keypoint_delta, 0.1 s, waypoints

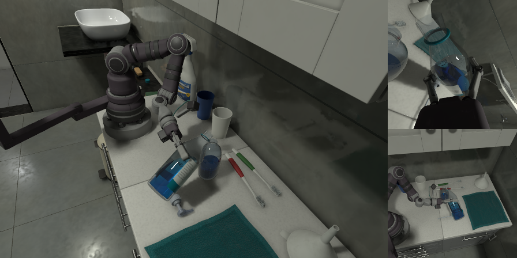R 14 412 384, 46 27 -85, -26 -87 -42, 64. Camera 542, 4 63 78, 100 -7 0

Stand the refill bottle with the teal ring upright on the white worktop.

R495500508492481487485519500
